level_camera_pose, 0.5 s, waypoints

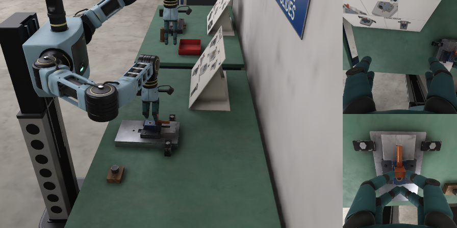R -90 740 1117, 1 100 -4, -7 -4 -100, 15, tips 18 -15 130, 19 16 131, -19 5 127, -19 -5 127. L -9 537 1454, 0 100 0, -2 0 -100, 112, tips 19 66 131, 19 -66 131, -19 -66 131, -19 66 131. Base. Camera 847, -1 55 84, 100 1 0
R478685529501600496493496400015t500500500i500500500m500500500r500500500 L498634613500600500498500400112t500500500i500500500m500500500r500500500 B500500500

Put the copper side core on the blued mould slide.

R478688529501600496493496400000t500528485i500455465m500469476r500532475
